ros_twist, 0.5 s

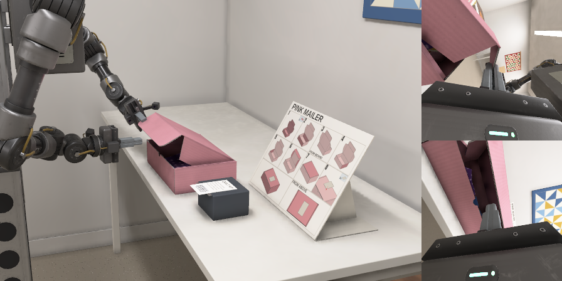R 302 -12 916, 99 15 -3, 3 0 100, 0. L 356 129 943, 3 -100 0, -44 -1 90, 2. Base. Camera -32 -1623 1412, 33 90 -29, 94 -34 1

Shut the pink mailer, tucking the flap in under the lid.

right_twist: {linear: {x: 0.000, y: 0.000, z: 0.000}, angular: {x: 0.00, y: 0.00, z: 0.00}}
right_gripper: {position: 0.000}
left_twist: {linear: {x: 0.011, y: 0.001, z: -0.018}, angular: {x: 0.00, y: -0.44, z: 0.00}}
left_gripper: {position: 0.003}
cmd_vel: {linear: {x: 0.000, y: 0.000}, angular: {z: 0.000}}
